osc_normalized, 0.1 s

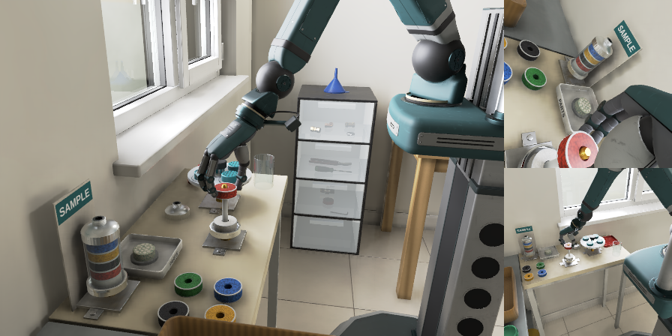R 492 334 946, 5 -6 -100, 74 67 0, 41, tips 16 17 125, 21 73 125, 4 74 125. Base. Camera 281 1068 1281, 19 -91 -36, -98 -21 1

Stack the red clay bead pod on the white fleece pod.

[-0.002, 0.001, -0.085, 0.000, 0.000, 0.000, 0.44, 0.000, 0.000, 0.000, 0.000, 0.000, 0.000, 0.000, 0.000, 0.000, 0.000, 0.000, 0.000]
